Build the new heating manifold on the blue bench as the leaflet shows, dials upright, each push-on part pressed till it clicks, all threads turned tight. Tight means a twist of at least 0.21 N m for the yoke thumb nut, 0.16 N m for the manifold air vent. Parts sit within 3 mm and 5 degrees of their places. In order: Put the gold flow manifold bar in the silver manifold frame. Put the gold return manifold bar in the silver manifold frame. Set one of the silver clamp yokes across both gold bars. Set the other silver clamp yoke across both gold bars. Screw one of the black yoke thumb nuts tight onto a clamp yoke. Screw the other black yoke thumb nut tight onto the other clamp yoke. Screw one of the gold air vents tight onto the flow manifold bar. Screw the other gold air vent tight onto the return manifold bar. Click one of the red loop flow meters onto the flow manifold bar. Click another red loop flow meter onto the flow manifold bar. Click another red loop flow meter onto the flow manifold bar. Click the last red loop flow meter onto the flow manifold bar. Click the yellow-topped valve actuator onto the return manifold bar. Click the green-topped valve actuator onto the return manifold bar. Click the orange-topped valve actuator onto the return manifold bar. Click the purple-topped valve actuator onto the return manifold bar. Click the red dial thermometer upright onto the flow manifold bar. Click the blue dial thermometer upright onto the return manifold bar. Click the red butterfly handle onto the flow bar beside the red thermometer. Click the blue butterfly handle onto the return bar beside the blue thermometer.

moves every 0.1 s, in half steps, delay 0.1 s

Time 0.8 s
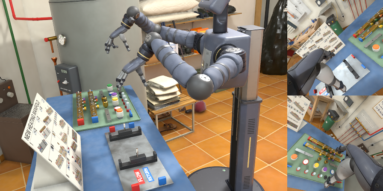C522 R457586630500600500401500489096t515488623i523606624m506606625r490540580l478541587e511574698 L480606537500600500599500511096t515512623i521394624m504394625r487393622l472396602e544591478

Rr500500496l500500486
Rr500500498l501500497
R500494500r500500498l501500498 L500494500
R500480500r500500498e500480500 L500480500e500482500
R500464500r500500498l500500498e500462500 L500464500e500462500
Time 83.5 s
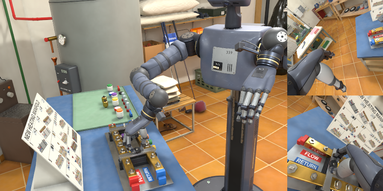C522 R482652478500600499400500491020t513529624i524561625m506565625r490542556l478542551e489606560 L573596434500600500569500572096t515512623i521394624m504394625r487393622l472396602e664580447

R501500506502566499500t510528489r500501500
Rt512527490m500483493
R502498508500506500500
Rt514527490i496488495
hold
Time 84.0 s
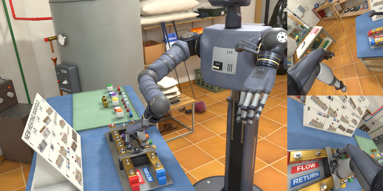C522 R482652478500600500408500540019t510530624i525560625m506566625r490543556l478542551e497604548 L573596433500600500569500572096t515512623i521394624m504394625r487393622l472396602e664580447

Rt512521493i497491496m499487495
R501498506502498499500t504507499i499497499m500495499e494490501
Rt500499500i500501500m500501500e492486502
R500500504499498498500t500498500i500502500m500502500
R502500503499492498500t500497500i500503500m500503500
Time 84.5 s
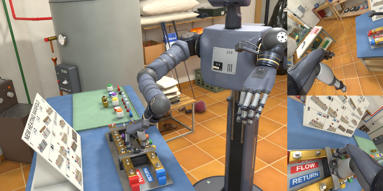C522 R482651478500600500408500539022t509528624i526562625m507567626r490543556l478542551e496603548 L573596433500600500569500572096t515512623i521394624m504394625r487393622l472396602e664580447

R501500502500454500500t500497500i500503500m500504500e467488534
R501500502500414500500t503493500i499510500m500506500r500499502l501498502
R499500503501394497500t504495500i498509500m500503499r500498506l500499503
R501500502501390497500t504497500i498506500r500498506l501498505
R500500500500390500500t503500500r500500503l500499503
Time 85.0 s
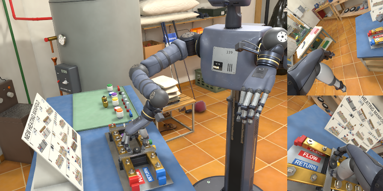C522 R482652479500600501403500477037t513521624i525572625m507573625r490541560l478541554e486600560 L573596434500600500570500572096t515512623i521394624m504394625r487393622l472396602e664580447

R502500499498398501500r500500502
R502498499497436499500r500499503l500500502
R502498499499476498500
R502498499r500500502
Rr500501502l500500502
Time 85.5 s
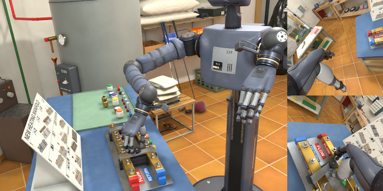C522 R482652479500600501432500426037t515521624i524573625m507573625r490540565l478540558e479599575 L573596434500600500569500572096t515512623i521394624m504394625r487393622l472396602e664580447

hold
Rr500500501
R498500501500478500500t500504500i500495500m500496500l501500501
R500502500500436500500e485486534
R498500501499430498500t500504500i500495500m500496500
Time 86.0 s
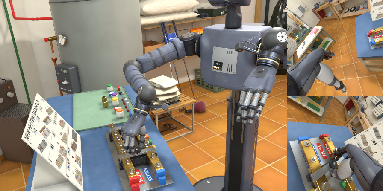C522 R482652478500600501442501418033t515523624i524570625m507571625r490540566l479539560e478599576 L573596434500600500569500572096t515512623i521394624m504394625r487393622l472396602e664580447

R498498501497462499500t500504500i500495500m500496500
Ri500495500m500496500
Rt500499500i500495500m500496500
Ri499500500m500496500
R500500500t500501500i499498500m499500500
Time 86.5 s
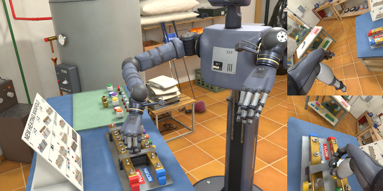C522 R482651478500600500465500406025t515525624i524565626m507565625r490540566l479540560e476597581 L573596433500600500569500572096t515512623i521394624m504394625r487393622l472396602e664580447

R501500502500524500500t501513497i499494498m500497498r500500498l500500499e507518491
R501500502502568499500t502521495i499489497m499492497r500500497l500500497
R500500500502598499500t503521494i498488496m500491497r500500497
R499500498501610502500t506522493i497487496m499489496r500500497l501500497
R500500500499588503500t510524491i497487495m499487494r500500497
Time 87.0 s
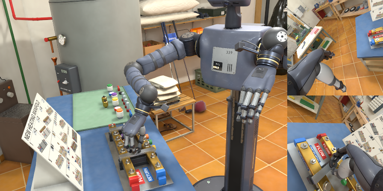C522 R482652478501600500423501436021t508528623i524562625m506565625r490540564l479540557e479601575 L573596434500600500569500572096t515512623i521394624m504394625r487393622l472396602e664580447

R498500504501544502500t512526491m499485493r500500497l501501498
Rt513525491i498490496m499483492r500500497l500500498
Rl500500498
R496498505r500501497l500500498
R495498503500526500500
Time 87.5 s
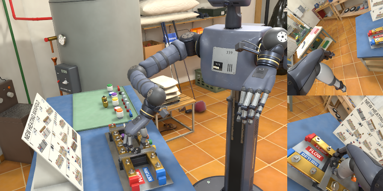C522 R483652478500600500408500461019t509530623i525561625m505566625r490540559l479540553e484604566 L573596433500600500569500572096t515512623i521394624m504394625r487393622l472396602e664580447

R495498503500570500500t513525491i497489496m500484494r500501498l500501498
R496500505501576502500
R499498505501542502500t515525491r500501499
R497498506
R497500506502504499500t517525491i496489496m500483492r499501499l500501499
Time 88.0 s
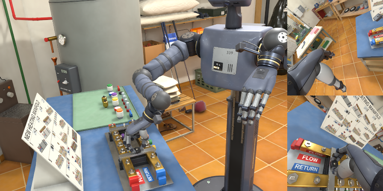C522 R483652478500600500400500500018t508530623i525560624m505567625r490541557l478541552e490605558 L574596433500600500569500572096t515512623i521394624m504394625r487393622l472396602e664580447

hold
Rt518525491r500501499
Rt510513497i498494498m500491497
Rt499500500i501500500m500500501r500500501l500499500
Rt500499500i500502500m500501500r500499501
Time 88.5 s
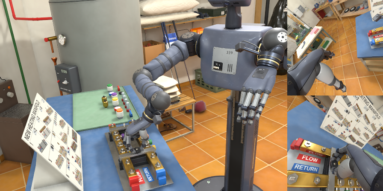C522 R482652478500600500400500501020t508529623i526560625m505567626r490542556l478542551e490605557 L573596433500600500569500572096t515512623i521394624m504394625r487393622l472396602e664580447

Rt500497500i500503500m500503500
R497500506t501497500i499504500m500503500
Rt503492500i500509500m500508500r500500502l501500501
Rt505492501i499513500r500500504l501499503
Rt505494501i498510500m501504499r500499503l501499506
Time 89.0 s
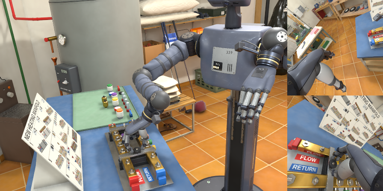C522 R482652479500600500400500502033t509523623i526569625m505573626r490541558l478541551e490605557 L573596434500600500570500572096t515512623i521394624m504394625r487393622l472396602e664580447

Rt504497501i498504500m501501500r500499506l500499505
R502498499
R500498500r500500504l500500502
Rt501500500
R499488503r500500502l500500502e494488501
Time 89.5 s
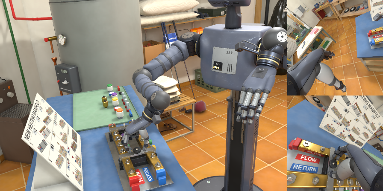C522 R482651479500600500400500502042t514518624i524575625m506576626r490540565l478540558e490605557 L573596434500600500569500572096t515512623i521394624m504394625r487393622l472396602e664580447

R499468505r500500501
R495454526500496500500l501500501
R490454562500488500500
R484464591498484501500
R482482606500482500500l500499500
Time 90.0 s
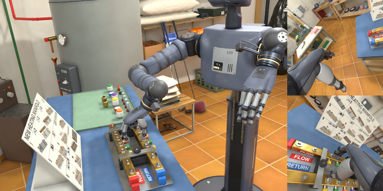C522 R481642487499600500400499496042t515518624i524575625m506576626r490540566l479540559e485602563 L574596433500600500569500572096t515512623i521394624m504394625r487393622l472396602e664580447

R480494612500482500500e458494618
R481502609500480500500e465490625
R483506608502480499500e476490628
R484506610502482499500e487488631
R481504609500482500500e497480636
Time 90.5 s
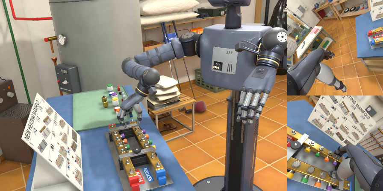C522 R476641517499600499402499479042t515518624i524575625m506576626r490540566l479539559e475600596 L573596434500600500569500572096t515512623i521394624m504394625r487393622l472396602e664580447

R481506609500480500500e508470639
R482506611500480500500
R482504611500482500500
R481504609500482500500
R481504609500482500500
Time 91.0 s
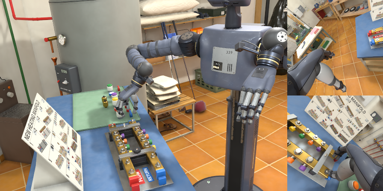C522 R470643550499600499409498460042t515518624i524575625m506576626r490540566l479539559e482589641 L573596434500600500569500572096t515512623i521394624m504394625r487393622l472396602e664580447

R481504609500482500500
R481504609500480500500
R482504611500480500500
R482504611500482500500
R481506609500482500500e589430556
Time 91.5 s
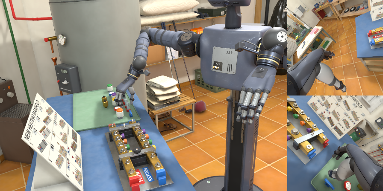C522 R466644577499600499416498445042t515518624i524575625m506576626r490540566l479539559e499572664 L573596434500600500569500572096t515512623i521394624m504394625r487393622l472396602e664580447

R481506609500480500500
R482504599500482500500
R485504581500486500500
R488504565499488498500
R488502558500488500500e505436476
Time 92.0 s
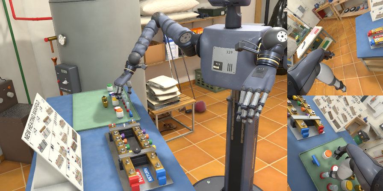C522 R462646603499600498426498433042t515518624i524575625m506576626r490540566l479539559e518553672 L573596434500600500569500572096t515512623i521394624m504394625r487393622l472396602e664580447

R488500551499492503500e513476495
R491500543499494503500e529518522
R493500539500492500500e535540532
R496502537500492500500e535544532
R495502535500492500500
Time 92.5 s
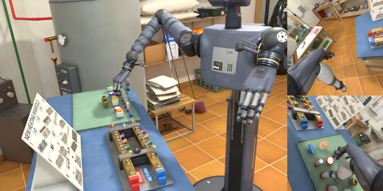C522 R459646615498600498431497428042t515518624i524575625m506576626r490540566l479539559e524550674 L573596434500600500569500572096t515512623i521394624m504394625r487393622l472396602e664580447

R492502542500492500500
R487504568502488499500
R484504595500482500500
R484506610500480500500
R482506611500480500500
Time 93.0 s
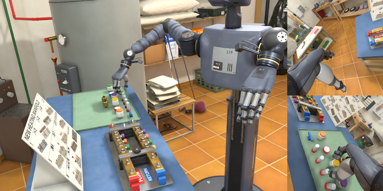C522 R456647634499600497440497420042t515518624i524575625m506576626r490540566l479539559e535565681 L573596434500600500569500572096t515512623i521394624m504394625r487393622l472396602e665580447

R482506606500480500500
R481510602500480500500
R482518599501482502500
R485528593501484502500
R487542580502486499500
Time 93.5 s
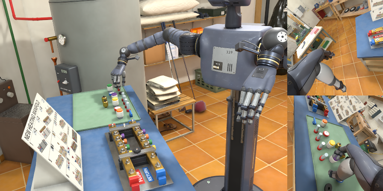C522 R451650662498600496454496411042t515518624i524575625m506576626r490540566l479539559e535578683 L573596434500600500569500572096t515512623i521394624m504394625r487393622l472396602e665580447

R489550560502490499500
R493550535503494501500
R496542514
R500522504
R501506502
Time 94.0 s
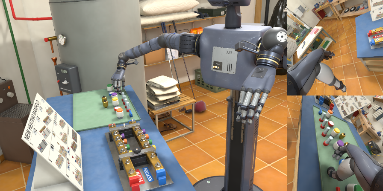C522 R449662673499600497461497408042t515518624i524575625m506576626r490540566l479539559e527587680 L573596434500600500569500572096t515512623i521394624m504394625r487393622l472396602e665580447

hold
hold
R495480503500504500500
R489458509500512500500
R482440517502522499500
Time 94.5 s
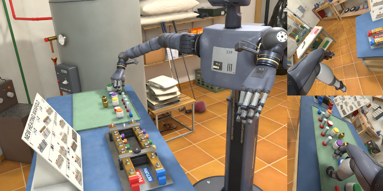C522 R448659673498600497459497409042t515518624i524575625m506576626r490540566l479539559e527586680 L573596434500600500569500572096t515512623i521394624m504394625r487393622l472396602e665580447

R473430525503530498500e505460504
R470428527503534498500e501458502 Le502502499
R470438525502532499500e498466501
R477462520502524499500
R486486515502516499500
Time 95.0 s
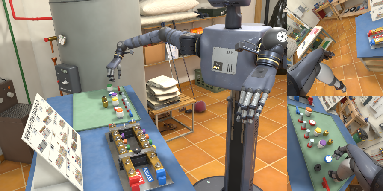C522 R441642680499600500435499424042t515518624i524575625m506576626r490540566l479539559e528577681 L573596434500600500570500572096t515512623i521394624m504394625r487393622l472396602e665580447

R492500507500508500500
hold
hold
hold
R506502499500494500500
R511508496500486500500
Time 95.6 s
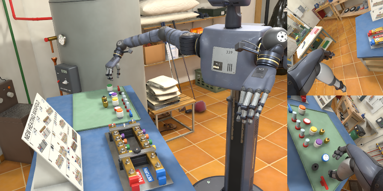C522 R440642681500600500432500427042t515518624i524575625m506576626r490540566l479539559e528576681 L573596434500600500569500572096t515512623i521394624m504394625r487393622l472396602e665580447

R518532492498476501500
R523558488497468502500
R525570487497466502500
R522570489498468501500
R517558493498478501500
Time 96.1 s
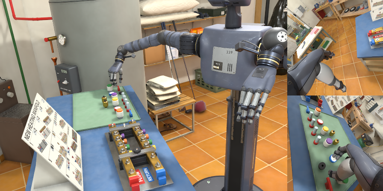C522 R445653679499600498450498413042t515518624i524575625m506576626r490540566l479539559e526583680 L573596434500600500569500572096t515512623i521394624m504394625r487393622l472396602e665580447

R510542494498488501500
R506522499500494500500
hold
R500500500
hold
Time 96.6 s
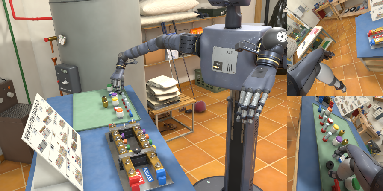C522 R447662678498600497461497408042t515518624i524575625m506576626r490540566l479539559e523588678 L573596434500600500569500572096t515512623i521394624m504394625r487393622l472396602e665580447

R500502500
R500510500
R502520499
R502524499e502520496
R502520499e501522497
R502512499 Le497506499
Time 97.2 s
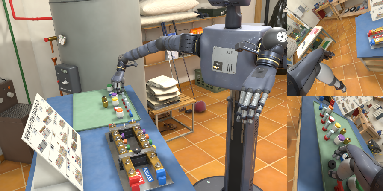C522 R448666677498600497461497408042t515518624i524575625m506576626r490540566l479539559e523590678 L573596434500600500569500572096t515512623i521394624m504394625r487393622l472396602e665580447

hold
hold
hold
Rt500504500i500497500m500495500
R499500503t500505500i500496500
Rt500505500i500496500m500494500
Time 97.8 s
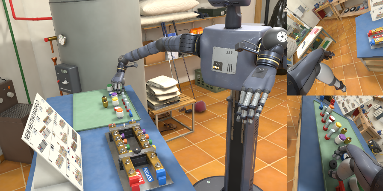C522 R448667677498600497461497408041t515519624i524575625m506575626r490540566l479539559e523592678 L573596434500600500569500572096t515512623i521394624m504394625r487393622l472396602e664580447

R500498500t500504500i500496500m500494500
Rt500504500i500496500m500494500
Rt500504500i500496501m500494500
Rt500504500i500496501m500494500
Rt500502500i500495500m500499500
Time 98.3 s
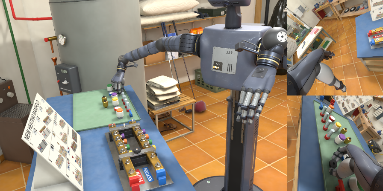C522 R448667678498600497461497408026t515526624i524568625m506565626r490540566l479539559e523592678 L573596434500600500569500572096t515512623i521394624m504394625r487393622l472396602e664580447

Rt500499500i500493500
Ri500493499
Rt501508498i499497499m500495498
Rt501515497i499497499m500493498r500500497l500501498
R500498500t501512498i499499499m500495499l501500497
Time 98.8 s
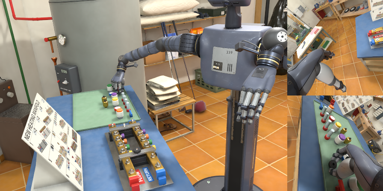C522 R448667678499600497461497408023t515525625i524563626m506563625r490540566l479539559e523592678 L573596434500600500569500572096t515512623i521394624m504394625r487393622l472396602e664580447

R500480500t501511498i499496499r500500497l501501497
R502460496500498500500t501511497i499494498m500494497r500500497l501501498
R505440476500494500500t501512497i499493498m500493497r500500497l500500498
R506432452500488500500r500500497l500500498
R508442428500480500500t501513497r500500497l500500498
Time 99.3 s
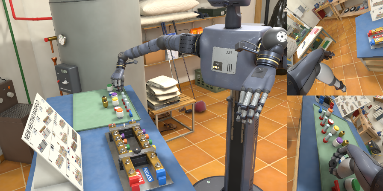C522 R448660676499600497462497407022t515527624i524564626m506563625r490540561l479540555e526588679 L573596434500600500569500572096t515512623i521394624m504394625r487393622l472396602e664580447

R510460408499476498500l500501498
R512476398499472498500t501514496m499493497r500501497l500501498
R512486395500472500500i499493498l500501498
R511490393498472501500t501515496
R514492394498472501500r499501499l500501499
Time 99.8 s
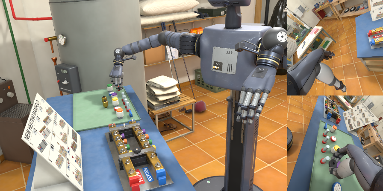C522 R451649651499600497484497401021t515527624i524564626m506562625r491541557l479541552e527582680 L573596434500600500569500572096t515512623i521394624m504394625r487393622l472396602e664580447

R514492394499472498500t501516496i498492498m500492497
R512494395499472498500r499501499
R512494395500472500500r500502499
R512494395498472501500
R512494395498472501500
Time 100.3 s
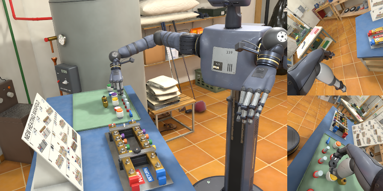C522 R454648623500600497511497401021t515527624i524564626m506562625r490542556l478542551e518581677 L573596434500600500569500572096t515512623i521394624m504394625r487393622l472396602e664580447

R514494394499472498500
R514492394499472498500
R512492395500472500500
R512494395500472500500
R512494395498472501500
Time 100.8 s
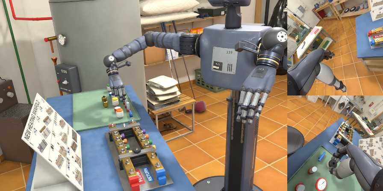C522 R458646594501600497537497407021t515527624i524564626m506562625r490543556l478542551e502580667 L573596434500600500569500572096t515512623i521394624m504394625r487393622l472396602e664580447

R512492395498472501500
R512492395500472500500
R514494394500472500500
R514494394500472500500
R513494397498472501500e449492407
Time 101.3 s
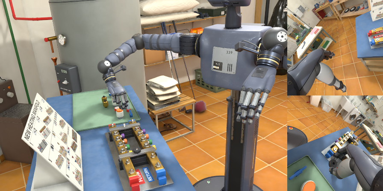C522 R462644562502600498562497422021t515527624i524564626m506562625r490543556l478542551e482579642 L573596434500600500569500572096t515512623i521394624m504394625r487393622l472396602e664580447

R513496400498472501500e455492401
R513498404500474500500e462498401
R511504412500478500500e473502407
R506510436498484501500e483502431
R505516465498490501500
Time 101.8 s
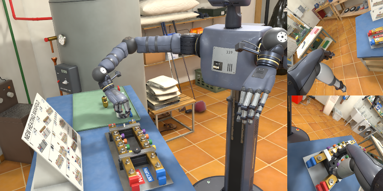C522 R464644538503600498578497437021t515527624i524564626m506562625r490543556l478542551e473578621 L573596434500600500569500572096t515512623i521394624m504394625r487393622l472396602e664580447

R502512487
R501504497
hold
Rt500516496i499491497
R501500502499500498500
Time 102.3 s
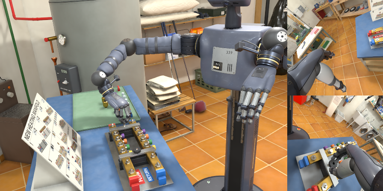C522 R465646533502600498581497441021t515527624i524564626m506562625r490543556l478542551e472579615 L573596434500600500569500572096t515512623i521394624m504394625r487393622l472396602e664580447

R501502502495500496500
R499504503492500495500
R499508503494500497500
R501508502
R502508499
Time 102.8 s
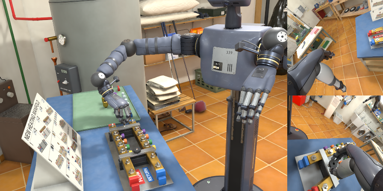C522 R465647534505600494581492441021t514527625i524563625m506562625r490543556l478542551e473581616 L573596434500600500569500572096t515512623i521394624m504394625r487393622l472396602e664580447

R500508500
hold
hold
R500500500
hold
hold
